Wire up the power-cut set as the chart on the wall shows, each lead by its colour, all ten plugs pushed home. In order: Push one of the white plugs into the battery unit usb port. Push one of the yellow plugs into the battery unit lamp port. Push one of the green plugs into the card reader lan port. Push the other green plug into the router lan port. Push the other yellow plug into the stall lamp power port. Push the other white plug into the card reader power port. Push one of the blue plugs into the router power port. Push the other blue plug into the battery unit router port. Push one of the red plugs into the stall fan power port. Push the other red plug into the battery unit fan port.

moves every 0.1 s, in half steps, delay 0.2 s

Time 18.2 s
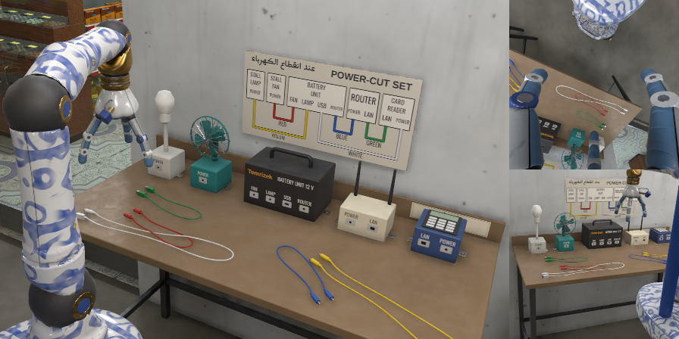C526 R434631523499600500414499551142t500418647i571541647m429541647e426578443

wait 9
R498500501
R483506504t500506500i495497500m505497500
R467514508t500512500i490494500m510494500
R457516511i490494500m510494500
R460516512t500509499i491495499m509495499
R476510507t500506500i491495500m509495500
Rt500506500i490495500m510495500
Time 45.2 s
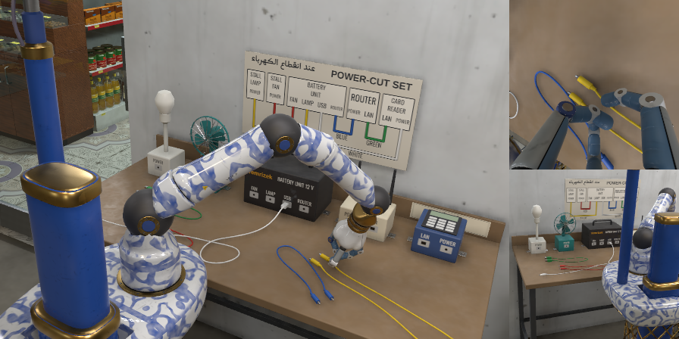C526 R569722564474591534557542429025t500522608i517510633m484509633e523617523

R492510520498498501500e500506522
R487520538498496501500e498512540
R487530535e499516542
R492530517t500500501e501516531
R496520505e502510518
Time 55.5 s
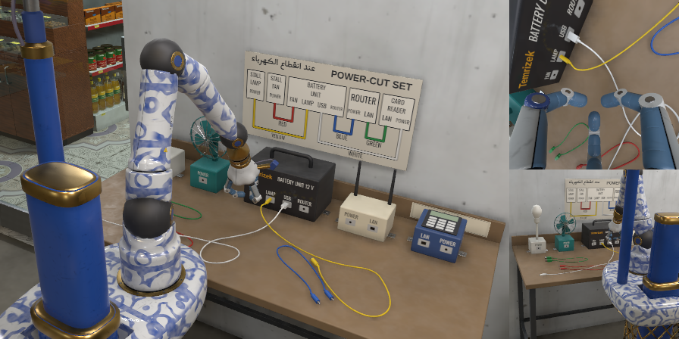C526 R508699605520591537457542420023t500480632i516510632m483510632e458583540

R467508570494466502500
R443514605491448501500e486536572
R413522633491434504500e474550592
R380532645493420507500e467564599
R350540643497410509500e464576598
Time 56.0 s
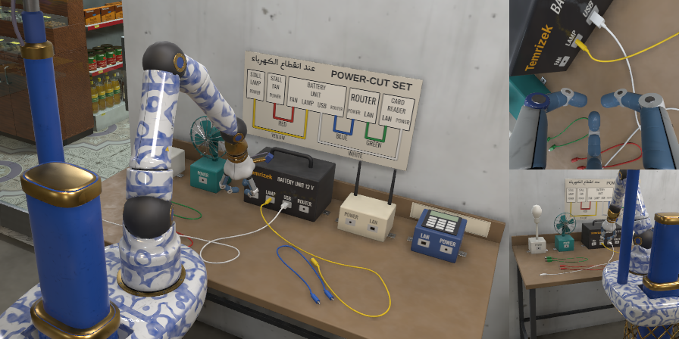C526 R496702626505593536488536408023t500480632i516510632m483510632e455590555

R326548628499406513500e460584592
R314552603501408516500e456588582
R321550574502416518500e458584567
R345542545504428517500e464572548
R381532524506446516500e473556532
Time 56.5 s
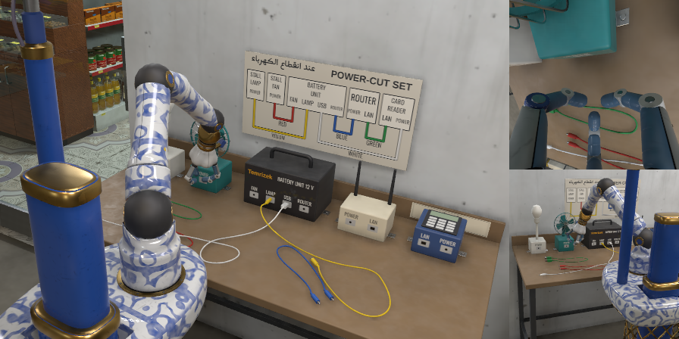C526 R450714655470593522556535425023t500480632i516510632m483510632e443613578

R426518511505468511500
R468506502502486506500
hold
R500500500501500502500
hold
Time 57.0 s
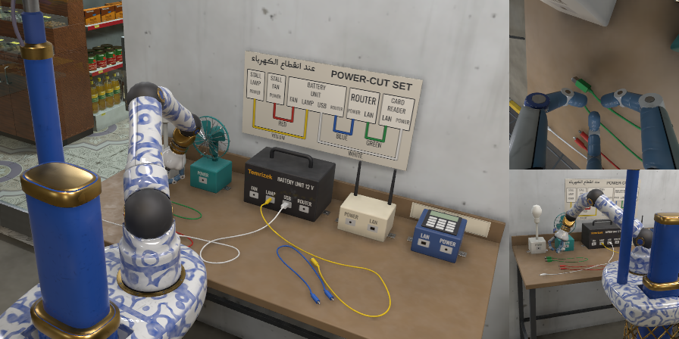C526 R432719658459590513571541443023t500480632i516510632m483510632e439621582

Rt500505503
Rt500509506
Rt500515498
Rt500520489
Rt500520488
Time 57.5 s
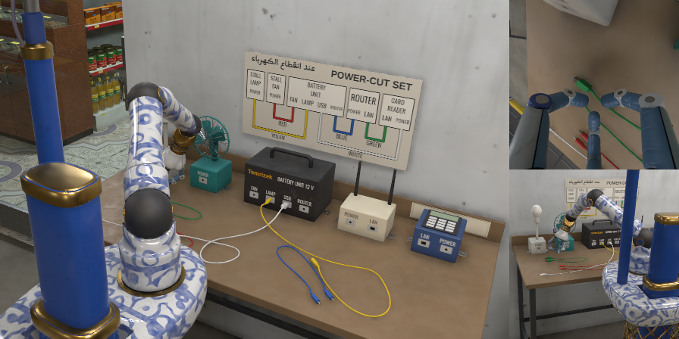C526 R432719658458590514571542443017t500489636i516510632m483510632e439621582

Rt500518486
Rt500517484
Rt500516483
Rt500514484
Rt500510487
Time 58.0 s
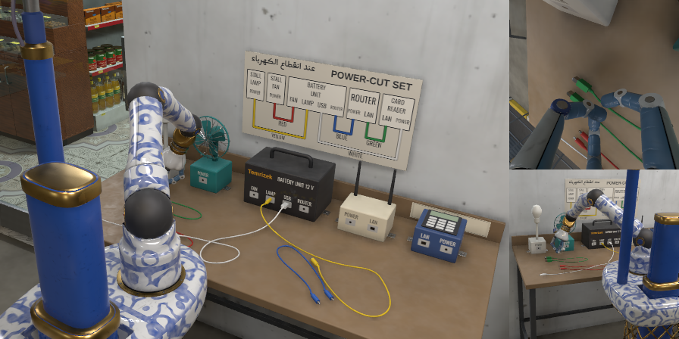C526 R432719658458590514571542443020t500515616i516510632m483510632e439621582

Rt500506492
hold
hold
R488510503t500500501
R474520508t500500501
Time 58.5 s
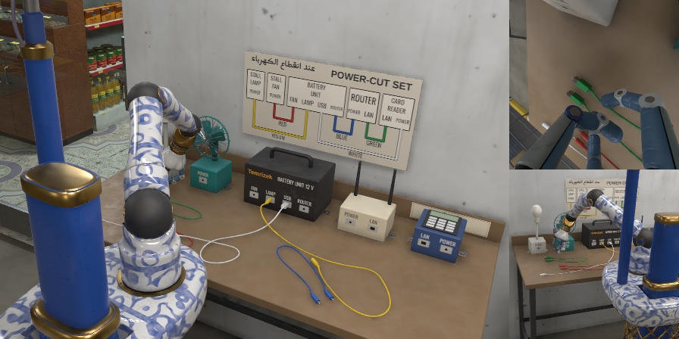C526 R432719658458590514571542443028t500528601i516510632m483510632e439621582

R467528508500498500500
R468530507t500500501
R480530506
R492526503t500500498
R498514501
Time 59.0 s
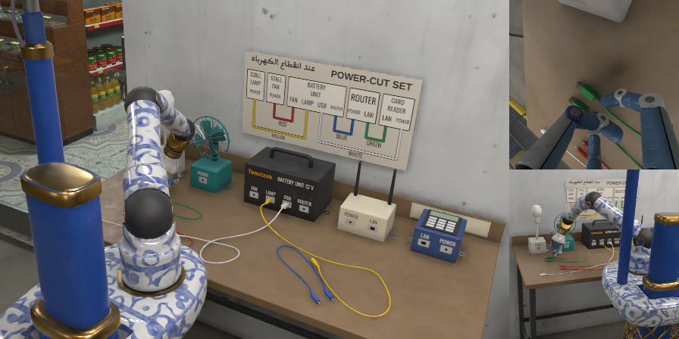C526 R425726660458590513572542444028t500528602i516510632m483510632e437626584

hold
hold
hold
Rt500500501i493495502m507496502
hold
Rt500500502i493495500m507496501
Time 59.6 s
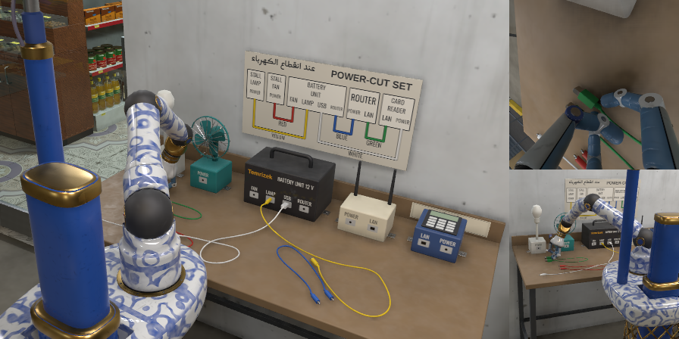C526 R425728660458590513571542444027t500528600i515509633m484510633e437627585

Ri491495497m509495498
Ri490494495m509494496
Rt500500499i490495496m510494496
Rt500500497i489496494m511496494
Rt500500498
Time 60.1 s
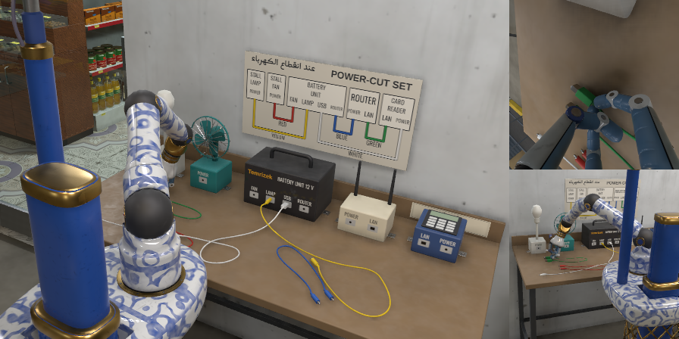C526 R425728660458590513571542444014t500528601i508502634m491502634e437627585

hold
Rm511499494
Rt500500501
hold
R502496499
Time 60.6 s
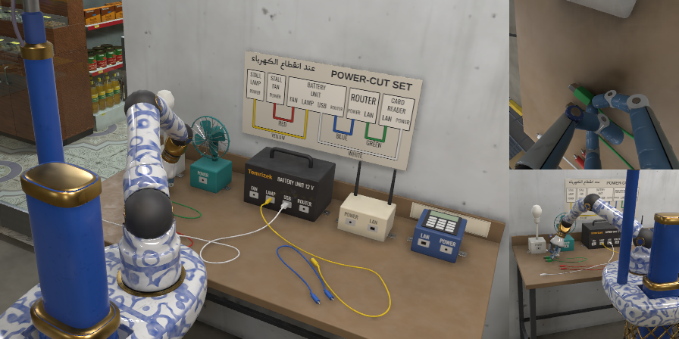C526 R425728660458590513571542444014t500528600i508501634m491501635e437627585

R502482496
R507464493
R515444483
R523436470
R540444445
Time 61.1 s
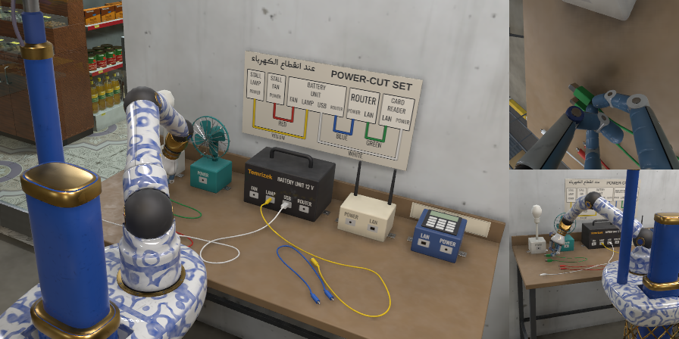C526 R427721658458590514571542444014t500528601i508501635m492501635e437622582

R557458423
R569472413500502500500
R574482410502504499500
R578488412504506495500
R583492416506508491500e524452453
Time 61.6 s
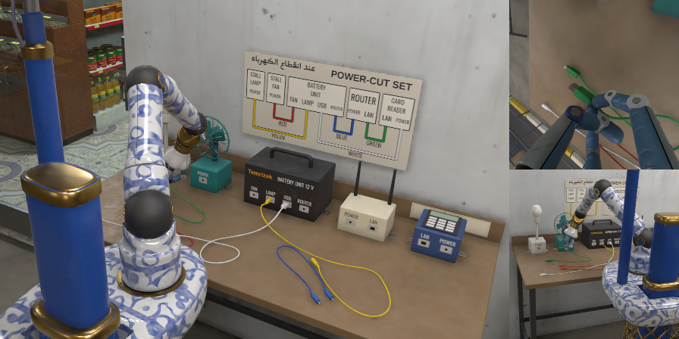C526 R444710637459590517570543443014t500528601i508501635m492501635e443604570

R588494422509512489500e522458454
R590496430511514488500
R594496435512518485500
R596498438512520482500
R597500443514522481500
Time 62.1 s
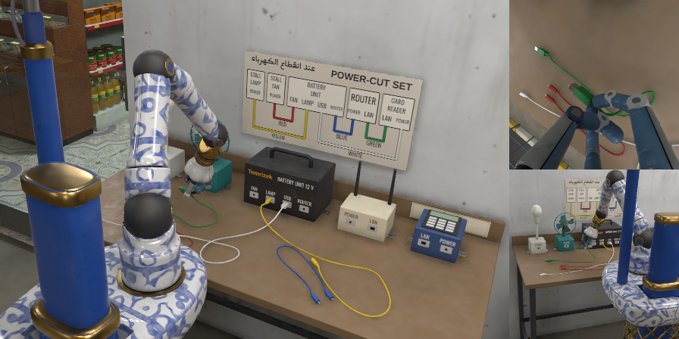C526 R466709620470591530567542439014t500528601i508501635m492501635e451592557

R597500447514522478500
R595500451515524476500
R593500452514526474500e518488473
R592502451514526474500e512492482
R589504453511526473500e503500501
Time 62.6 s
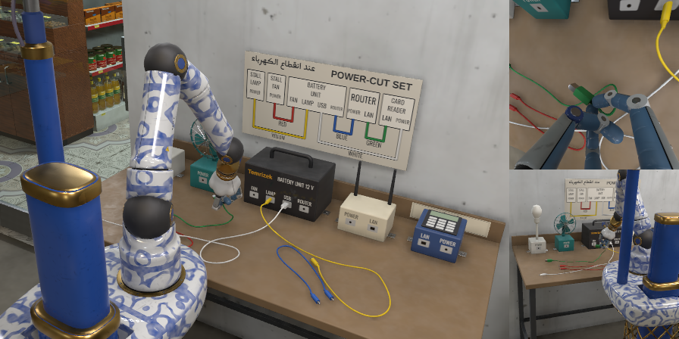C526 R493709607496588547561539431014t500528601i508501634m492501634e459587548

R572506460509522477500e458520542
R550502474507516481500e422540574
R540496485505512482500e416552580
R541494485504512485500e431556573
R550498478507516481500e438574580
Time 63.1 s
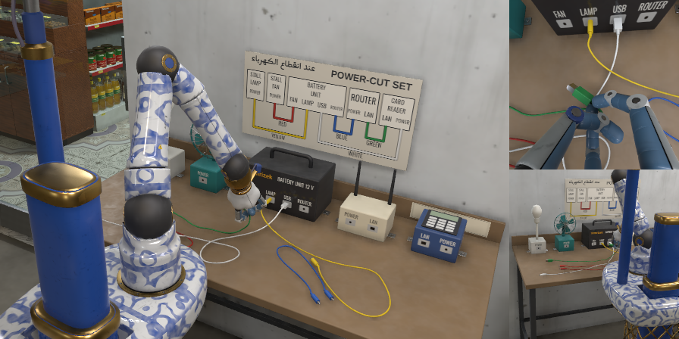C526 R511709597521583552555534424013t500528601i508501634m492501634e448593559

R570500468508522476500e441604595
R584498461508526468500e454626598
R592498458506526465500e471630587
R593500455506528465500e484642578
R591502456504528466500e488662568
